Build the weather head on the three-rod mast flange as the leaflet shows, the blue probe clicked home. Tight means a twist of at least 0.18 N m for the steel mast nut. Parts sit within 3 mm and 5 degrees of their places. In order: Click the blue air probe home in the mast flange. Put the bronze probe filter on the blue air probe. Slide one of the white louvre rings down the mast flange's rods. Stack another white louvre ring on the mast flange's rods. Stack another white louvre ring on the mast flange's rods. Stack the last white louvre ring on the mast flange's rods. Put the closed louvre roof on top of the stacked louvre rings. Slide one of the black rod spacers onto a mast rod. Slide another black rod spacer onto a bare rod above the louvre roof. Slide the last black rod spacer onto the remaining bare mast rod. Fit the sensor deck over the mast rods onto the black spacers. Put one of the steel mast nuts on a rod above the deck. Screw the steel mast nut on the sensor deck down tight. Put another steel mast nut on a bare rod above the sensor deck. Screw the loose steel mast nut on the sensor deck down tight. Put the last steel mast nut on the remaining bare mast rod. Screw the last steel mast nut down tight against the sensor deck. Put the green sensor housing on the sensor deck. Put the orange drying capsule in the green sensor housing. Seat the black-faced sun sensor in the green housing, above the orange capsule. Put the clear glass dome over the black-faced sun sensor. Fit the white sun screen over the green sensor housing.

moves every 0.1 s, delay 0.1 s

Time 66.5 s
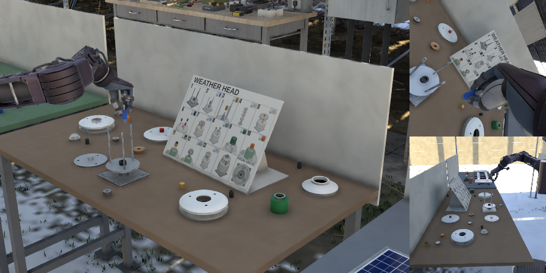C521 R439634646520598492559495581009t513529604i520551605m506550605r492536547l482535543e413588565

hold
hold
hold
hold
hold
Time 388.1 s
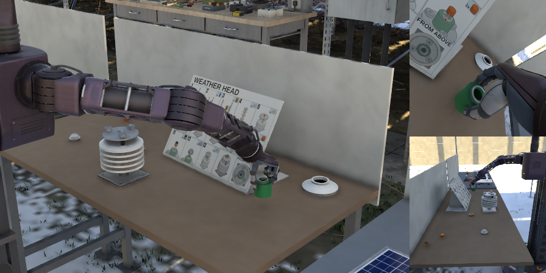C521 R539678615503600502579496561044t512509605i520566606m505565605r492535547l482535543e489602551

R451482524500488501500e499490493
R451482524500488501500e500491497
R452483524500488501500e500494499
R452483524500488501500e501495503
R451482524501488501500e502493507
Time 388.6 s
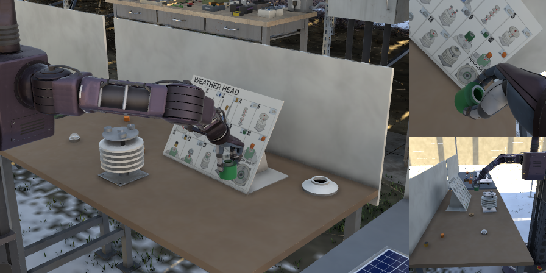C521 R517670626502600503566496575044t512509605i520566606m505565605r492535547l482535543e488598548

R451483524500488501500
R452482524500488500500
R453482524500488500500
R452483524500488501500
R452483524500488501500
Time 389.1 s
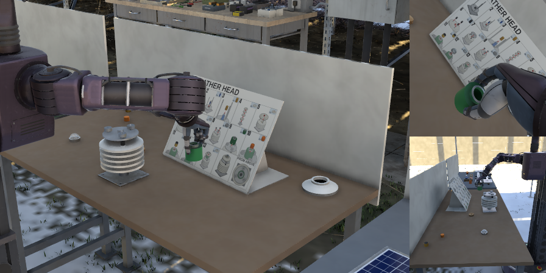C521 R489660640501600503546496589044t512509605i520566606m505565605r492535547l482535543e489595554

R452482524500488501500e502492526
R453482524501488500500e501488529
R452483524501488500500
R452483524500488501500
R452483524500488501500
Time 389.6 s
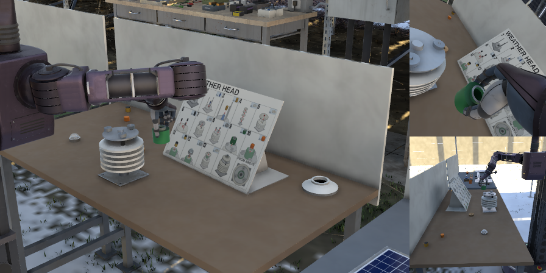C521 R464651652500600504525496597044t512509605i520566606m505565605r492535547l482535543e490590569

R453483524500489500500e493488538
R452482524500488500500e489486541
R453482523500488500500e488487538
R456484522501489501500e486488535
R466495517501491501500e489496527
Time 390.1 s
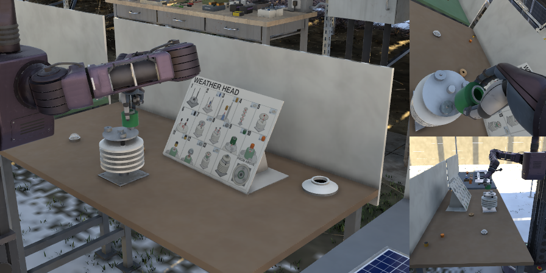C521 R439642665499600504504497600044t512509605i520566606m505565605r492535547l482535543e485584590

R481512509t502514499r500501499
R493518502
R498511500
hold
hold
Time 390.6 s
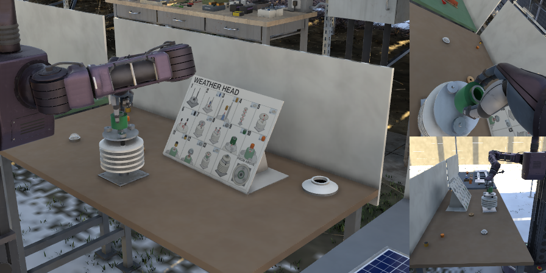C521 R432646668497600504498496600044t513509605i520566606m505565605r492536547l482535543e482587598

hold
R500503499
R501506499499500500500t500513498r499501500
R500508499
R499508500
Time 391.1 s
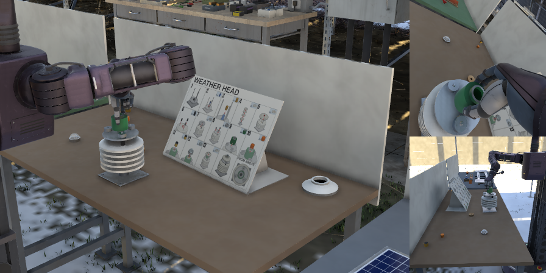C521 R433648668497600503498497600044t513509605i520566606m505565605r492536547l482535543e482588598

R499507500
R499507500
R499504500
hold
hold
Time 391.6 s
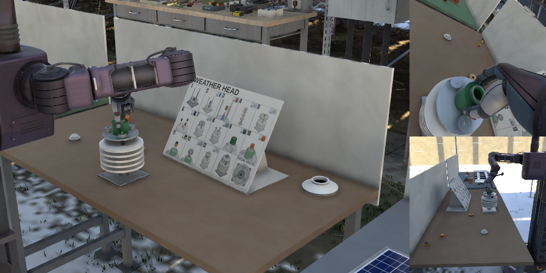C521 R433651668497600503498497600044t513509604i520566606m505565605r491536547l482535543e482591598

R498500500t500507499i500496499m500497499
Rt500499500i500499500m500499500
Rt500498500i500502500m500502500
Rt500496500i500505500m500504500
Rt500491500i500512500m500512500r500500501l500500501
Rt500493500i500510500r500500503l500499503
Rt500497500i500506500r500499504
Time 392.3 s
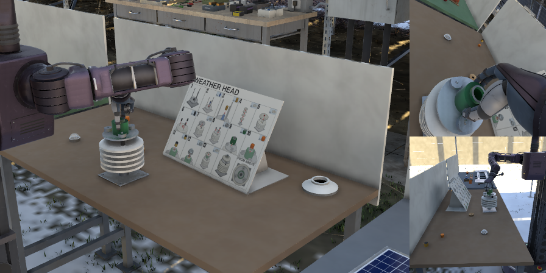C521 R433652668497600503498497600053t513504604i520571606m505569605r491536547l482535543e482591598

Rm500502500r500498506l501499505
hold
Rt500501500i500499500r500500503l501499503
R499499500r500500502l500500501
Rl500500501
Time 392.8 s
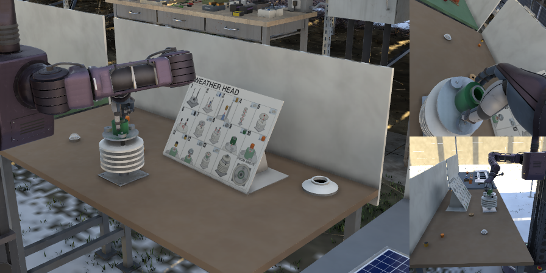C521 R433652668497600503498497600063t513501604i520577606m505577605r491534554l482533549e482591598

R499496500l500500501
R498491500
R498485501
R498481500
R499484500
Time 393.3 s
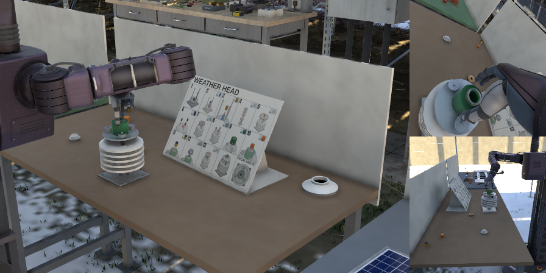C521 R433647668497600503498497600062t513502604i520577606m505577605r491534555l482533550e482588598

R499492500
hold
hold
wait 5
R508500507500502500500
R518500514500503499500e501497498
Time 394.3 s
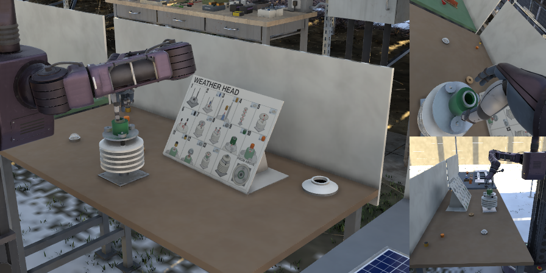C521 R433644668497600503498497600062t513502604i520577606m505577605r491534555l482533550e482586597

R527500519500505499500e500496499
R531500522500505499500e499496501
R533500523500506499500
R531499522500506499500
R523499517500504499500
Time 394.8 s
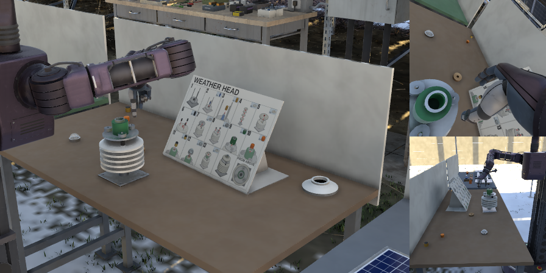C521 R447644678499600503507497600062t513502604i520577606m505577605r491534555l482533550e482584598

R515499512500502499500
R506500506
R501500502501501500500
hold
hold
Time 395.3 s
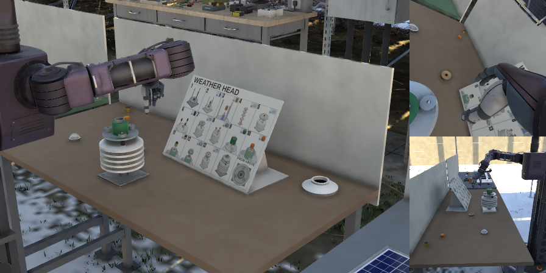C521 R455644683499600503511497599062t513502604i520577606m505577605r491534555l482533550e481585599

hold
B503505502
B509513507
B515522512
B521531516
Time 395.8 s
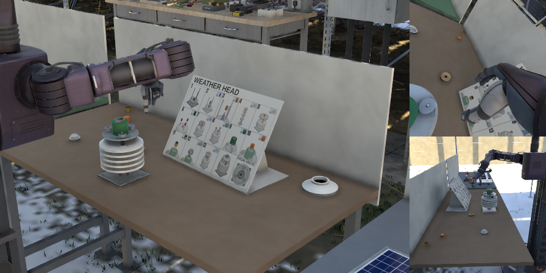C521 R454644686499600504510496599062t513502604i520577606m505577605r491534555l482533550e481585603

B526539519
R499500502 B530545523
B533549525
B535552527
B536554528
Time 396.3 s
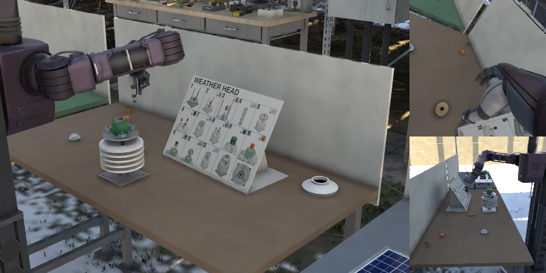C521 R439644718499600504503496600062t513502604i520577606m505577605r491534555l482533550e472585637

B536554528
B536553527
B534550526
B530546524
B526540521
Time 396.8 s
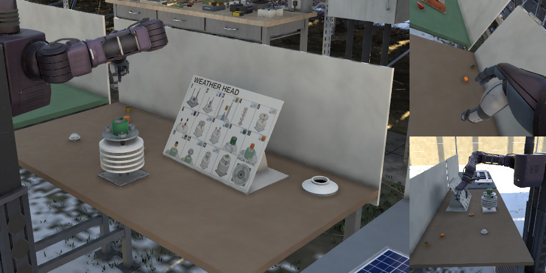C521 R415644759498600503492497600062t513502604i520577606m505577605r491534555l482533550e458585681

B522533517
B517524512
R501499497500500500500 B511515508
B505506504
hold
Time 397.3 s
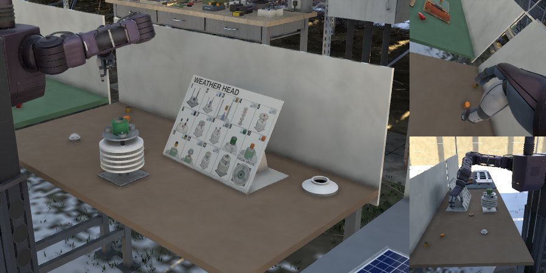C521 R400644780499600503487497599062t513502604i520577606m505577605r491534555l482533550e447585705

hold
hold
hold
hold
hold
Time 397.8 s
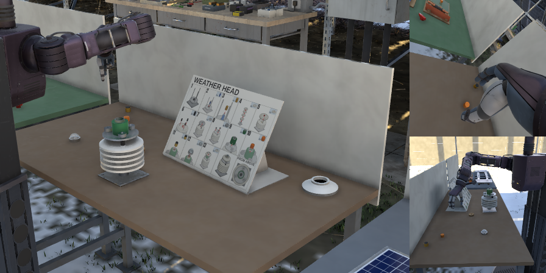C521 R401644780498600503486497599062t513502604i520577606m505577605r491534555l482533550e447585705

hold
R503510505500501500500t500506500i500497499m500495499
R509522512500502500500t500513500i500490499m500488499
R514534519500503499500t500513500i500490500m500488500
R517540522500504499500t500501500i500499500m500499500
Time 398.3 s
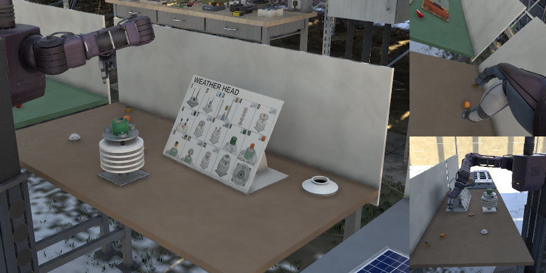C521 R402648783498600503487497599054t513506604i520573605m505572605r491534555l482533550e446588707

R519543523500504499500t501513498i499493499m500495499r500500499l501500499
R519544524501504499500t500503500i500495500m500497500r500499501l501500500e486528512
R519544524501505499500i500495500e482528513
R518543523501505499500t500510499i500494500m500495500r501500500l500500499e478529515
R514538518t502527491i499487497m500487496r500500498l500500498
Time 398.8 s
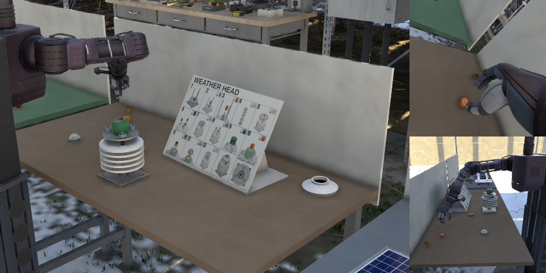C521 R411669794499600503494497600033t513518604i520564605m505564605r491534555l482533550e439603713

R509531512501502499500t500498500i500500501m500500501r500501500l499500500
R504518505i500504501m500504501r500500501l500500501
R501506501
hold
hold
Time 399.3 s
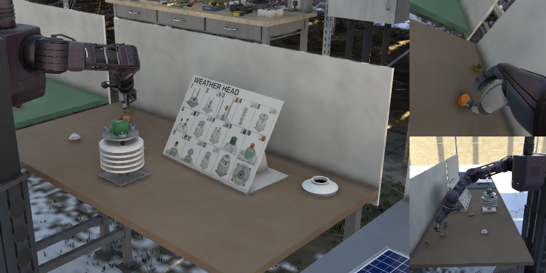C521 R417684801500600503498497600031t513519604i520562606m505562605r492534556l482533550e432613717

R499499500500500500500
hold
R498505500
R498514501
R498520501
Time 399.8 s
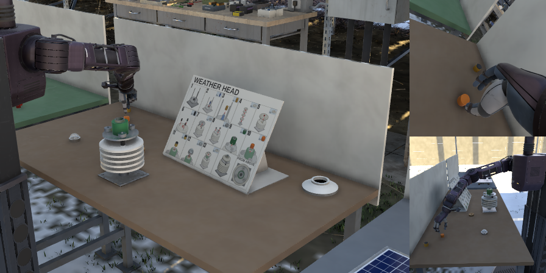C521 R418685801500600504498496600034t513516604i520563606m505563605r492534556l482533550e432614717

R499520500
R499514500
R499507500
hold
hold
